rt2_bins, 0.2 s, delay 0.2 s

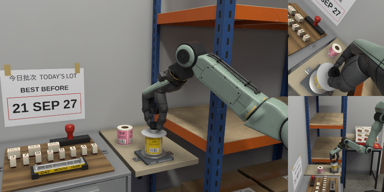R 511 388 999, 0 1 -100, 86 50 0, 15, tips 20 31 149, 20 78 150, 8 53 85, -14 49 76. Base. Camera -319 548 1270, 97 -14 -21, -14 -99 2

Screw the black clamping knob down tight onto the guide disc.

0 128 128 128 128 128 128 208 119 129 128 136 127 128 128 128 128 128 128 128 128 128 128
